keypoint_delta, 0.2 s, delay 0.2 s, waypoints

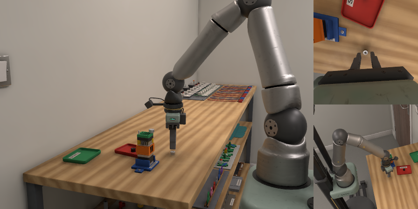R 57 374 1129, 0 100 0, 8 0 100, 29. Camera 414, 0 20 98, 100 0 0

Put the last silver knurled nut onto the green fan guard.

R500522498500501501500501501
